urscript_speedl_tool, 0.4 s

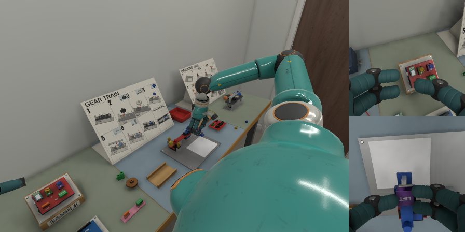R 106 498 693, -4 100 4, -66 0 -75, 16, tips 0 -19 130, 12 14 131, -12 14 131. L -416 355 271, -34 65 68, 90 0 44, 17, tips 0 18 129, 12 -17 131, -12 -16 130. Base. Camera 589, -1 51 86, 100 2 0

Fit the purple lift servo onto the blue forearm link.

speedl(in_tool([0.001, -0.002, 0.022, 0.00, 0.00, 0.00]), a=5) # right
rq_move(253) # right
set_thumb([0.000, 0.000, 0.000]) # right
set_index([0.000, 0.000, 0.000]) # right
set_middle([0.000, 0.000, 0.000]) # right
speedl(in_tool([0.000, 0.000, 0.000, 0.00, 0.00, 0.00]), a=5) # left
rq_move(220) # left
set_thumb([0.000, 0.000, 0.000]) # left
set_index([0.000, 0.000, 0.000]) # left
set_middle([0.000, 0.000, 0.000]) # left
set_base([0.000, 0.000, 0.000])
